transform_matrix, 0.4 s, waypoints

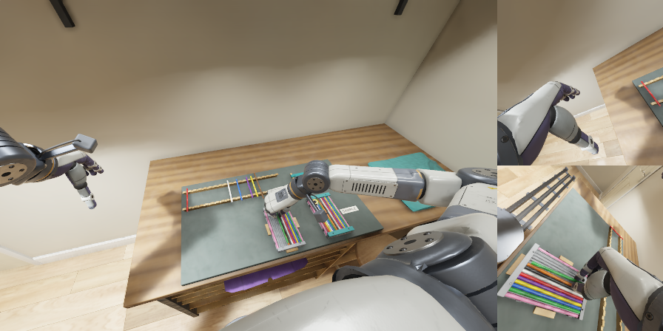R 372 -258 856, 8 -12 -99, 30 95 -9, 0, tips 14 35 125, 17 51 126, 7 44 71, -9 41 64, -21 40 58. L 546 201 1069, 0 0 -100, -100 0 0, 96, tips 15 12 123, 21 -106 124, 4 -106 125, -13 -107 122, -28 -104 102. Base. Camera 123 -34 1430, 64 -30 -71, -42 -91 0
right matrix: -0.950 0.302 0.084 0.372 0.291 0.949 -0.124 -0.258 -0.117 -0.093 -0.989 0.856; gripper: 0.000; thumb: 0.014 0.035 0.125; index: 0.017 0.051 0.126; middle: 0.007 0.044 0.071; ring: -0.009 0.041 0.064; little: -0.021 0.040 0.058
left matrix: 0.001 -1.000 0.000 0.546 -1.000 -0.001 -0.001 0.201 0.001 0.000 -1.000 1.069; gripper: 0.096; thumb: 0.015 0.012 0.123; index: 0.021 -0.106 0.124; middle: 0.004 -0.106 0.125; ring: -0.013 -0.107 0.122; little: -0.028 -0.104 0.102
base: 0.000 0.000 0.000

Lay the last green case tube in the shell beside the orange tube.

right matrix: -0.942 0.327 0.074 0.370 0.317 0.941 -0.123 -0.258 -0.110 -0.092 -0.990 0.850; thumb: 0.015 0.039 0.124; index: 0.017 0.049 0.125; middle: 0.007 0.044 0.072; ring: -0.010 0.041 0.064
